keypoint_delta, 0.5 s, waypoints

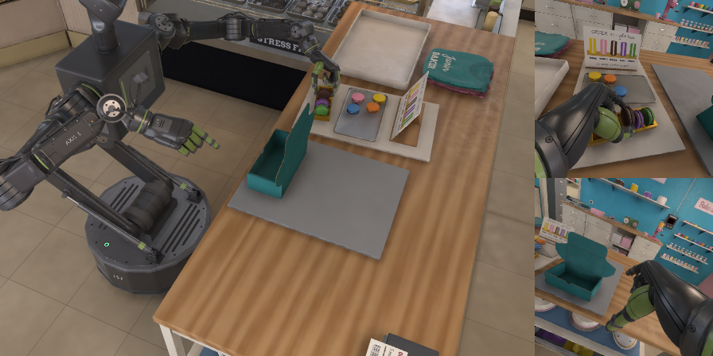R -167 884 896, 44 88 19, 86 -35 -36, 72, tips 15 -12 123, 15 106 124, 6 43 74, -10 40 66, -21 39 60. L 201 1050 1320, -13 70 -71, -98 0 18, 24, tips 15 -19 124, 15 -73 125, 6 -43 69, -10 -41 61, -22 -40 55. Base. Camera 1114, 1 75 67, 100 -1 0

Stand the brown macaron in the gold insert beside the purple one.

R500500500504499498496502502t500500500i500500500m500500500r500500500l500500500 L500522500505500499496500501t500499500i500501500m500500500r500500500l500500500 B500500500
